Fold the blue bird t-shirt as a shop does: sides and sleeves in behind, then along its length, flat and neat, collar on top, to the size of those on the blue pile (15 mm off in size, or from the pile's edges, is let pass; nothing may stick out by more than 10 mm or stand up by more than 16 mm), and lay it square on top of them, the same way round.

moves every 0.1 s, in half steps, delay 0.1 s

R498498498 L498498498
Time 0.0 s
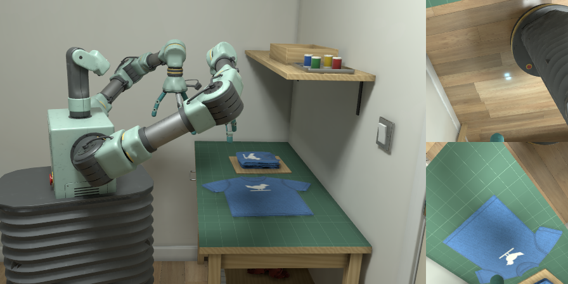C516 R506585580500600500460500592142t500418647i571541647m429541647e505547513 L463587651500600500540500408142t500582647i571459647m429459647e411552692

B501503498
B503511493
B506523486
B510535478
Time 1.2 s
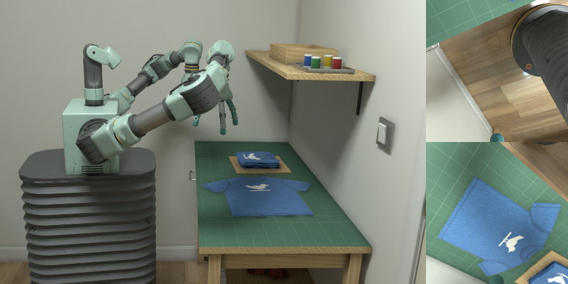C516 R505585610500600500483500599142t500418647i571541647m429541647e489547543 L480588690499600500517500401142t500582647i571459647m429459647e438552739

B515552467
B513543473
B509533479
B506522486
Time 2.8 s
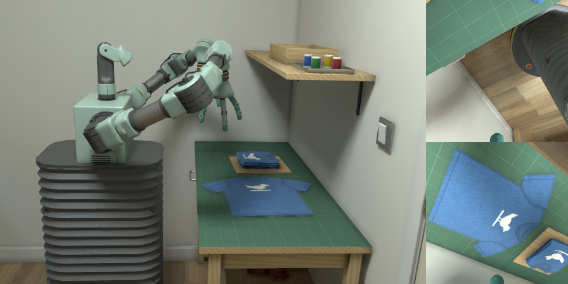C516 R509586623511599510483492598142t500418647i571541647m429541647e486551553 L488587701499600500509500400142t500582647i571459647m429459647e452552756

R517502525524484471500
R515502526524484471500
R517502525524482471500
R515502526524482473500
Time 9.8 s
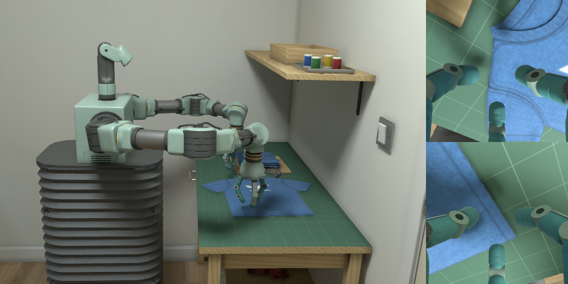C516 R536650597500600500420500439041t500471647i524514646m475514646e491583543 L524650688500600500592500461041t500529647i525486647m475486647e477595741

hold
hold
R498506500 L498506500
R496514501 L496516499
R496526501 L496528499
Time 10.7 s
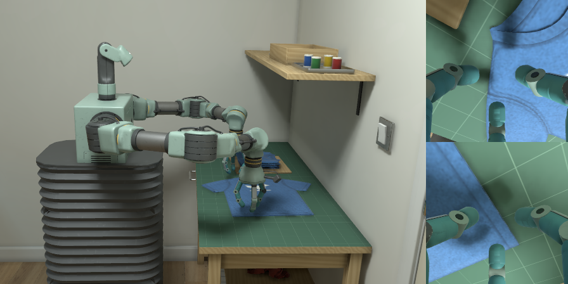C516 R536657598500600500420500439041t500471647i524514646m475514646e492587544 L524657688500600500592500461041t500529647i525486647m475486647e477600741

R498524502 L498526500498500498500
R498516500 L498516500
R498506500
hold
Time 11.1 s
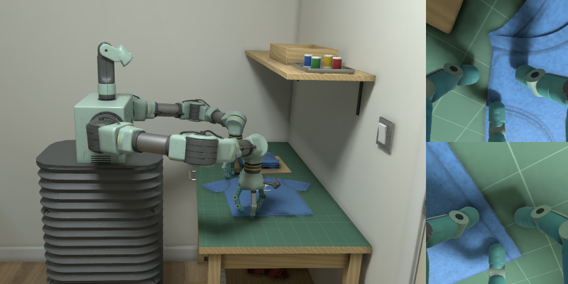C516 R536661598500600500421500439041t500471647i524514646m475514646e492589544 L524661688500600500592500461041t500529647i525486647m475486647e476602741

hold
hold
R498498500 L498500500
R498502500 L498504500
R498504500 L498506500
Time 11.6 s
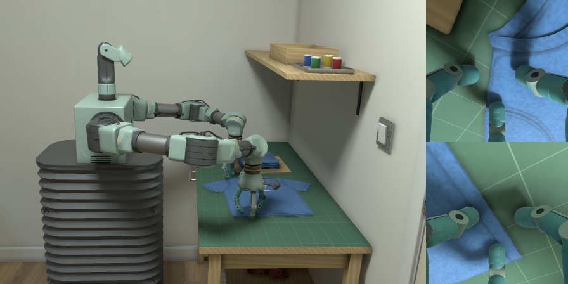C516 R536662598500600500420500439041t500471647i524514646m475514646e492589544 L524662688501600500592499461041t500529647i525486647m475486647e476603741

R498506500 L498506500
R498506502 L498506500
R498506502 L498506502
L498508502
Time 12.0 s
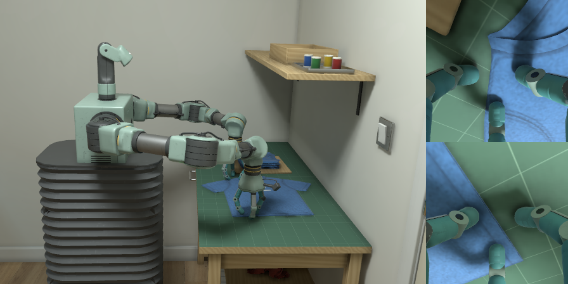C516 R536663598500600500420500439041t500472647i524514646m476514646e492590544 L524663688501600499592499461041t500529646i525486647m476486646e476603741

R498504500 L498506502
hold
Lm499500501
hold
Rt500499500
Rm499500501
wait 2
Rt500504500i496498500m504497500 L498504500t500495500i496502500m503502501
R498504502
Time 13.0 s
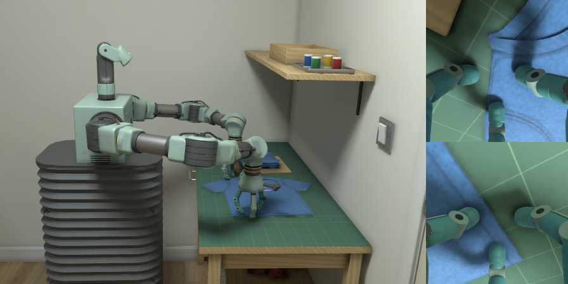C516 R536663598500600500420500439041t500472646i524514646m475514646e492590544 L524663688501600499592499461041t500529646i525486647m476486646e476603741

R497504504t500505500 L498504498m504502500
Rt500504500i496497500m504498500 L498504498t500495500i496503500m504503500
R495504503t500504500i496498500 L498504498t500495500i496503500m504503500
R495504503t500504500i496498500m503498500 L496504497i496503500
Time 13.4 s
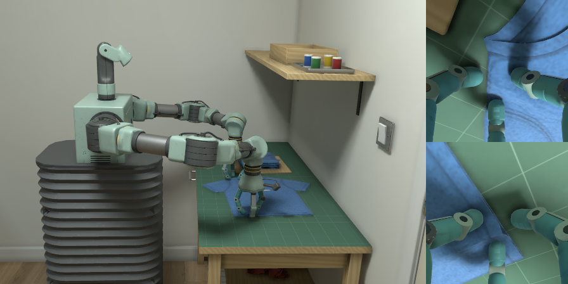C516 R536663598500600500420500439030t500477646i520511647m480512646e492590544 L524663688501600499592499461030t500523646i520489647m480488646e476603741

R495504503t500504500i496498500m503498500 L496504497t500495500i496502500m503502500
R495504503t500504500i496497500 L497504495t500496500i495502500m503502500
R495504503t500504501i496497500m503498501 Lt500496500i495502500m503502501
R495504503t500504501i496497500 L498504498t500496500i495503500m503502501
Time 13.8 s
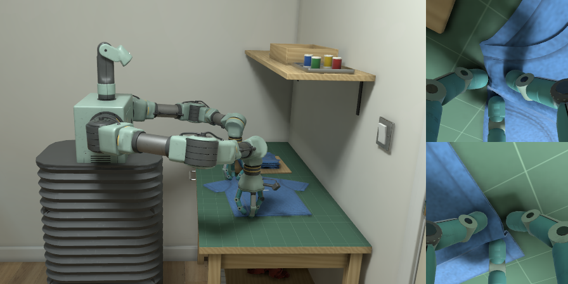C516 R536663599500600500420500439021t500482646i515509647m483510646e493590545 L524663687501600499592499461020t500517646i515491647m484490646e477603740

R495504503t500504501i496498500m503498501 L498504498t500496501i495503500m503502501
Rt500505500i496498500m503497500 L498504498t500496501i495503500m503502501
R497506504t500505500i495498500m504497500 L498506498t500495500i495503499m504503500
Rt500505500i495497500m504497500 Lt500495500i495503499m504503500
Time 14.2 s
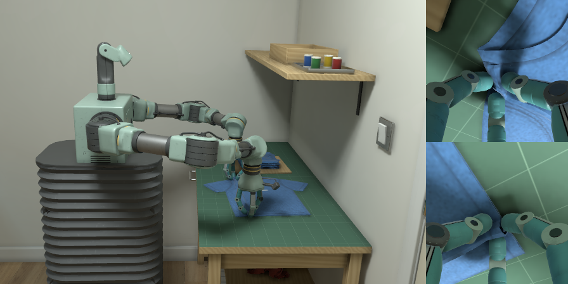C516 R536663600500600500420500439011t500487647i511506647m487508646e493590545 L524663686501600499592499461010t500513647i510494647m487492647e477603740

Rt500505500i495497500m504497500 L496504499t500494500i494504499m504503500
R496504499t500505500i495497500m504497500 Lt500500499m504503500
Rt500501500i494496499m504497500 L496506501502500502500t500500499i493505499m505503500
Rt500500499i493496498m505497499 L496506501i498503498m506504499
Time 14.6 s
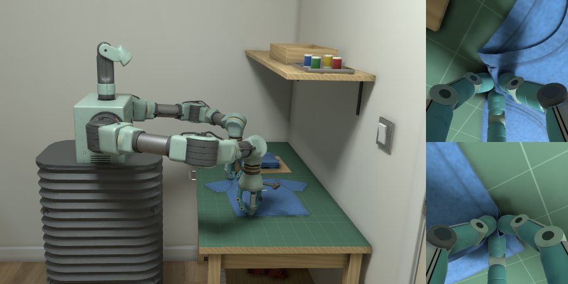C516 R536662600500600500420500439005t500491648i508505648m489506647e493590545 L524662686501600499592499461006t500511647i508494648m490494647e477603740

Rt500502499i495497498m502499499 Lm506503499
Rt500513494i485491490m514493492 L498504500t500489495i485509491m513507492
Rt500522488i474485479m524487482 Lt500480489i473516481m523513483
Rt500528482i467481470m532482473 Lt500473482i466520470m530517472
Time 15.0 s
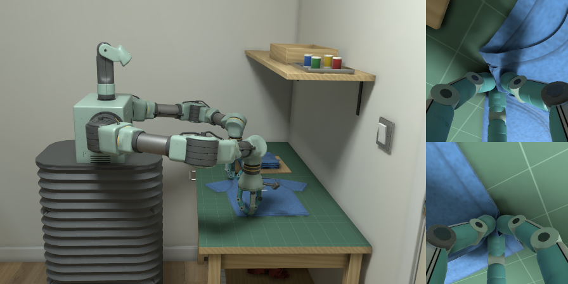C516 R536662600500600500420500439002t500491647i506504648m490505647e493590545 L524662686500600500592500461003t500512647i507496648m493496647e477603739

Lt500473483
Lm530517473
Lt500474483
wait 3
R498498500500500500500 L500496502500500498500
R500490500500500498500 L502488502501500496500
R504478501501500494500 L506476503501500492500
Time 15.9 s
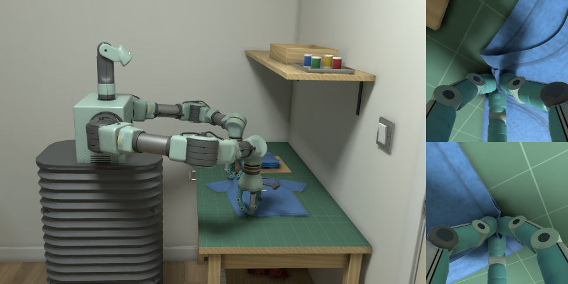C516 R536662600500600500420500440002t500492647i506504648m490506647e493590545 L524662686501600500592499461002t500511647i507496648m493496647e477603740

R508466501501500490500 L508464501501500490500
R508456501502500488500 L508456501502500488500
R508454501502500488500 L508454501502500488500
R508456501502500488500 L508456501502500488500
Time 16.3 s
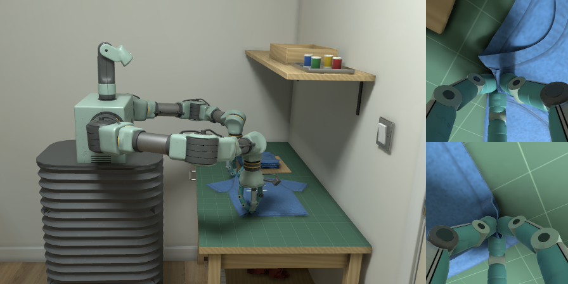C516 R538656600506600501421506440002t500492647i506504648m491506647e492587544 L526656686507600501592493461002t500511647i507496648m493496647e477599741

R510456501502500488500 L510456501502500488500
R510458501502500488500 L510456501502500488500
R510458501502500488500 L510458501501500490500
R508464501501500490500 L508464501501498490500
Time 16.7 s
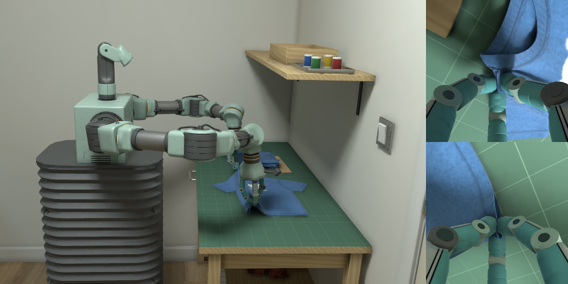C516 R540650600512599502421511440002t500492647i506504648m491506647e491583542 L528650687513599501591488461002t500511647i507496648m493496647e477595741

R506470501 L506472501
R502482500501500496500
L500490502500500498500
hold
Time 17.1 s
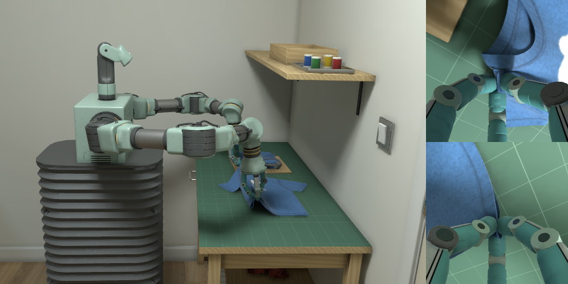C516 R541646601516599502421514440002t500492647i506504648m491506647e491581542 L530646687517599502591485462002t500511647i507496648m493496647e477593741

hold
hold
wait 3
R500492500498500498500 L500492500500500498500
R502486500499500494500 L502486500501500494500
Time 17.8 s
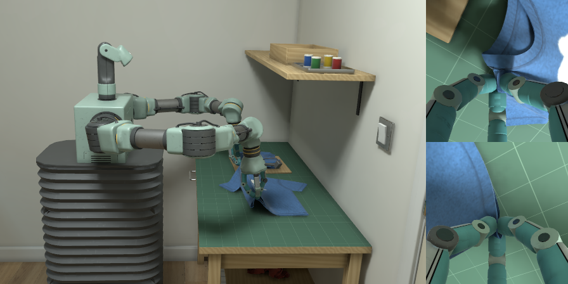C516 R541646600517599502422515440002t500492647i506504648m491506647e491581542 L530646687517598502591485462002t500511647i507496648m493496647e477593742

R506474501501500490500 L506474501501500490500
R508468501502500486500 L508468501502500486500
R512462502502500484500 L510462501502500484500
R512460502502500482500 L512458502502500482500
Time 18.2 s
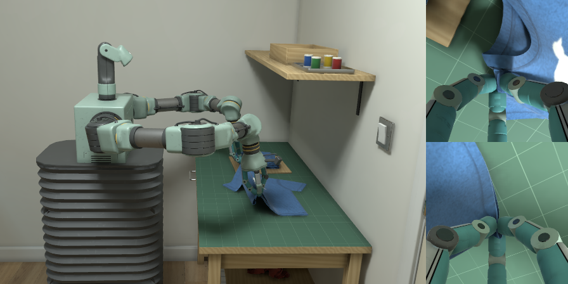C516 R543641601524597503423520440002t500492647i506504648m491506647e490579541 L531641687524597503590479462002t500511647i507496648m493496647e476591742

R514456502502500482500 L512456504502500482500
R512456502502500482500 L514456504502500482500
R512456502502500482500 L514456504502500482500
R512456502502500482500 L514456502502500482500
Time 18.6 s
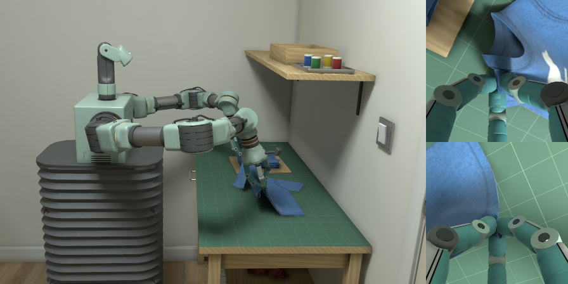C516 R546634601533594504425529440002t500492647i506504648m491506647e488577539 L534634688534594504587470461002t500511647i507496648m493496647e475587743

R514456502502500482500 L512458502502500482500
R514458502502500482500 L512458502502500482500
R514460502500500484500 L512458504502500482500
R512462502500500484500 L512462504502500484500
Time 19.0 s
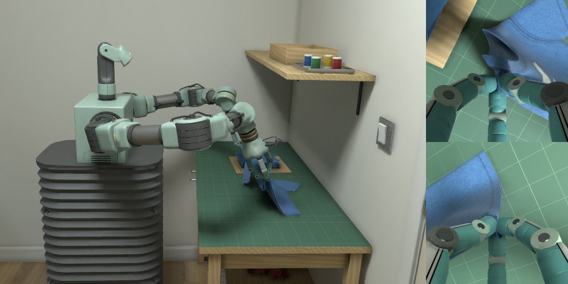C516 R549627601543590505429538441002t500492647i506504648m491506647e487574538 L537627688543590506584462461002t500511647i507496648m493496647e475584744

R508468501502500486500 L508468501502500486500
R506476501501500490500 L506476501501500490500
R502484498 L502484500
hold
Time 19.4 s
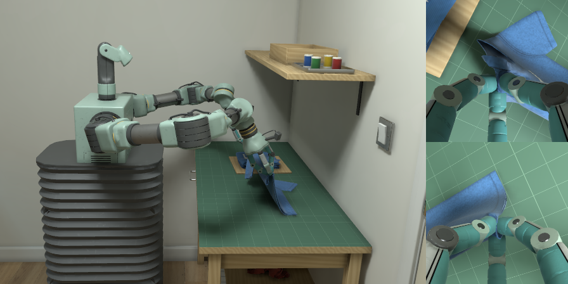C516 R551623601549587506431542441002t500492647i506504648m491506647e486573537 L539623688549587507581457460002t500511647i507496648m493496647e474582744

hold
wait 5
R492500501 L492502499
R486504500 L486506498
R474512496 L474512498
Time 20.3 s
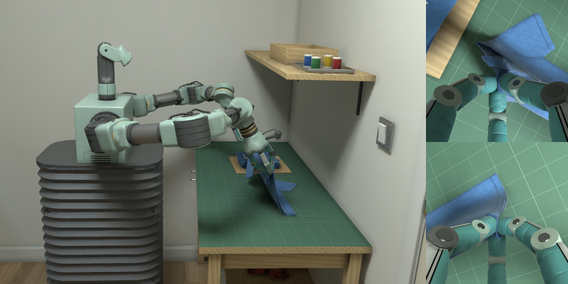C516 R550623601549587506431542441002t500492647i506504648m491506647e486573537 L539623688549587506581457460002t500511647i507496648m493496647e474582745

R466516495 L466516497
R458522494 L458520496
R456524496 L456524494
R454528494 L454528494
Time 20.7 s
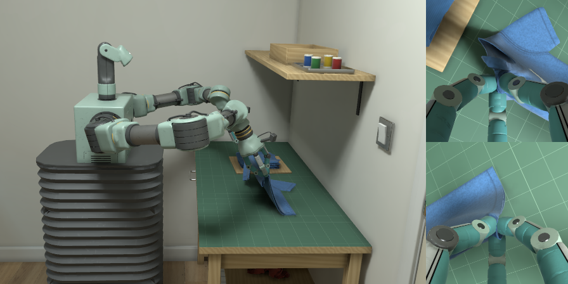C516 R545626601549587506432543441002t500492647i506504648m491506647e485575534 L533626688549587507581457460002t500511647i507496648m493496647e473584747

R456530494 L456530494
R456530494 L456530496
R456530494 L456530496
R456532496 L456530496
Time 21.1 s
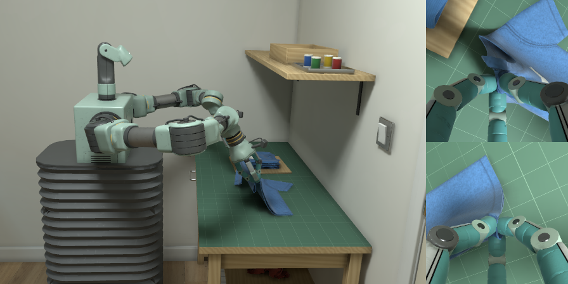C516 R538632600549587506431543441002t500492647i506504648m491506647e483577530 L526631687549587507581457460002t500511647i507496648m493496647e472587748

R458532496 L456532494
R458534496 L458534494
R460532495 L460536495e497512504
R462534495 L464534495
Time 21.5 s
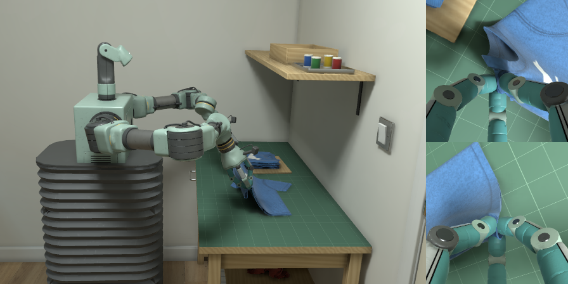C516 R530638599549587506431543441002t500492647i506504648m491506647e482580528 L518638686549587507581457460002t500511647i507496648m493496647e471590749

R466530495 L466530497
R472524496 L472524498
R478518497 L480518499
L488510498
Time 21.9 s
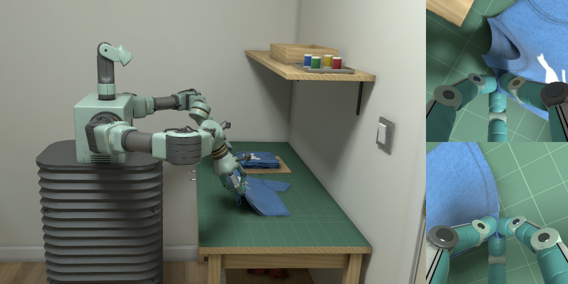C516 R525643598549587506431543441002t500492647i506504648m491506647e481583527 L514643685549587507581457460002t500511647i507496648m493496647e470592750

hold
hold
R498498502
hold
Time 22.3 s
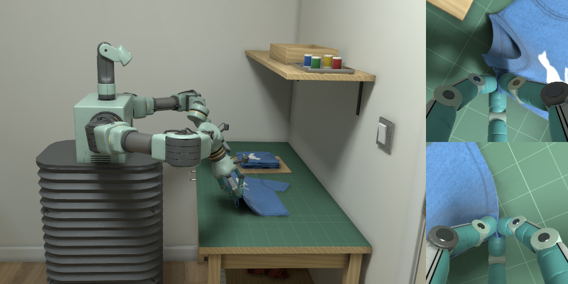C516 R524644598549587506431542441002t500492647i506504648m491506647e481584527 L513644685549587507581457460002t500511647i507496648m493496647e470592750

hold
hold
R494500499 L494500499
R488504498500500502500 L488504498500500502500
R480512497499500504500 L480512499499500504500
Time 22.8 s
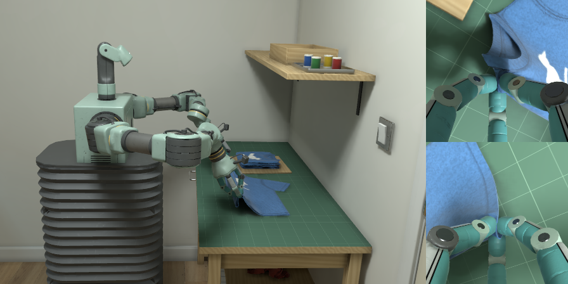C516 R524644598549587506431542441002t500492647i506504648m491506647e481584527 L512644685549587507581457460002t500511647i507496648m493496647e470592750

R476518497499500506500 L476518499499500506500
R470522496499500508500 L470522498499500508500
R468524496499500510500 L468524496499500510500
R464524497499500510500 L466526495499500510500
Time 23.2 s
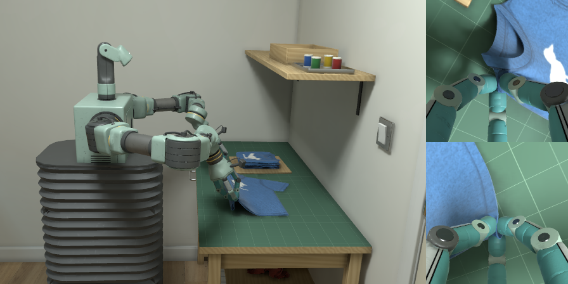C516 R519648597545589505429539441002t500492647i506504648m491506647e481586526 L508648684545589506583461460002t500511647i507496648m493496647e470595750

R466524497499500510500 L466526495499500510500
R466524497499500510500 L464526497499500510500
R466526495499500510500 L464524497499500510500
R466526495498500512500 L466524497498500512500
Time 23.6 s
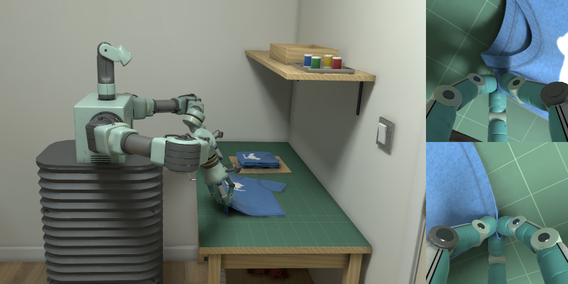C516 R514653597539592505427534440002t500492647i506504648m491506647e481588526 L502653684540592505585465461002t500511647i507496648m493496647e470598750

R466524495498500512500 L468524496498500512500
R466522495498500512500 L468524496498500512500
R468522496498500512500 L468524496498500512500
R470522496498500512500 L470522498498500512500
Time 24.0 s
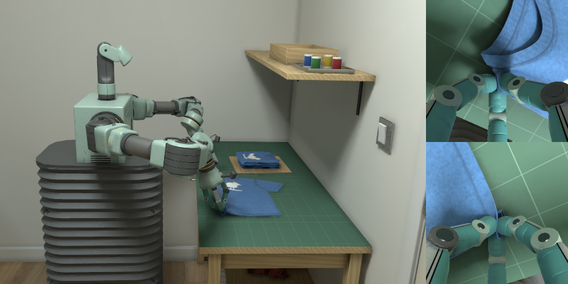C516 R508658596533594504425528440002t500492647i506504648m491506647e480590525 L497658683533594504587471461002t500511647i507496648m493496647e470601750

R472520496498500512500 L472520498499500510500
R476516499 L478514499499500508500
R482510500499500506500 L482510498499500506500
hold
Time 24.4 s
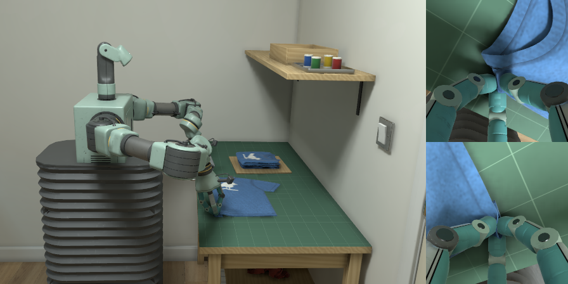C516 R504661596527596503424524440002t500492647i506504648m491506647e480592525 L492661682528596504589476461002t500511647i507496648m493496647e469603750

hold
R498498500
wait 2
Rt500522485i472483475m527484478 Lt500478486i471517475m527515477
Rt500506493i489493488m512493490 Lt500493494i488507489m510505490
Rt500487498i511506497m492504498 Lt500511499i510495498m490494499
Rt500480500i519511499m485509500 Lt500517500i518490499m483489500
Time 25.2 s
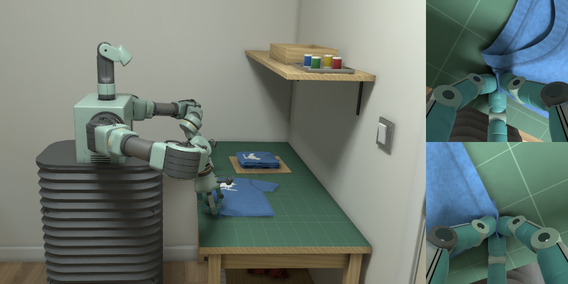C516 R504661595527596503423523440004t500489645i507503645m490505644e480592525 L492661682527596504589476461005t500513645i507495646m492496645e469603750

Rt500479501i521513501m482511502 Lt500519501i521488500m481488501
Rt500488501i514509502m487508502 Lt500511501i514492501m487492501
Rt500497501i505503501m495503501 Lt500503501i505497501m495497501
Rm499501501
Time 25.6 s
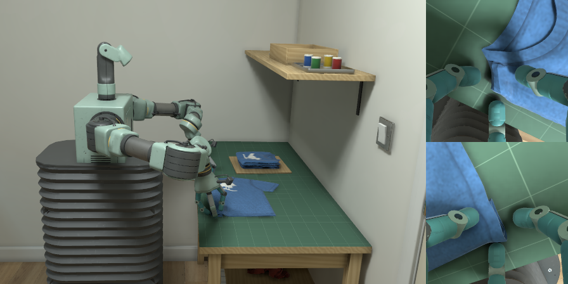C516 R504661595527596503423523440043t500470646i526515646m475514646e480592525 L492661682527596504589476461043t500530646i525485646m475485646e469603750

Lt500498500
Rt500501500
R498496500 L498496500
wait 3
L496496501
R496496499
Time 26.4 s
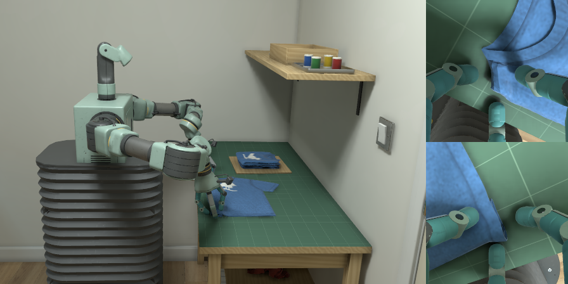C516 R504661595527596503423523440042t500471647i525515647m475514647e480592525 L492661682527596504589476461042t500529647i525485647m475485647e470603750

hold
L498496500
R498494502 L498494500
R496488499500500502500 L496490499500500502500
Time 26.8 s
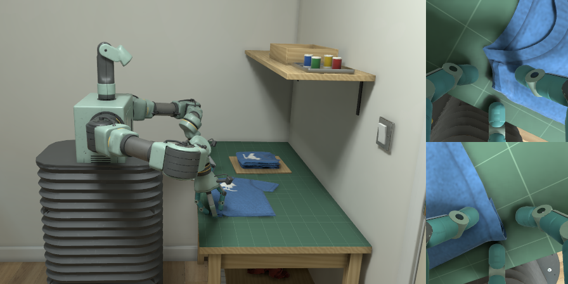C516 R503661595527596503423523440042t500471647i525515647m475515647e480592525 L492661682527596504589476461042t500529647i525485647m475485647e469603750

R494482499 L494482501
R492476497499500504500e498478498 L492476501499500504500
R494472497499500506500 L494470503499500506500
R498468498499500508500 L498468502499500508500
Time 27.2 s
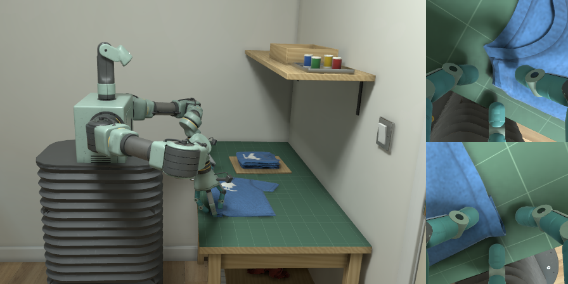C516 R503658595525597503423522440042t500471647i525515647m475515647e480588525 L491658682526597503589478461042t500529647i525485647m475485647e470601750

R506466501498500512500 L506466503498500512500
R516464502498500514500 L516464502498500514500
R522464505498500514500 L522466503498500514500
R524468505498500514500 L524470503498500512500
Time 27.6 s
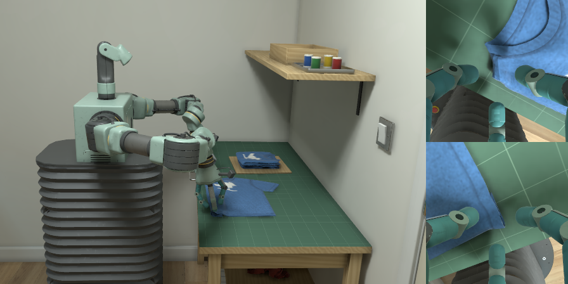C516 R505652595517598502422515440042t500471647i525515647m475515647e481584526 L493652683518598502591484462042t500529647i525485647m475485647e470597750

R518476504 L516478502499500510500
hold
L502492500
R498496500500500500500
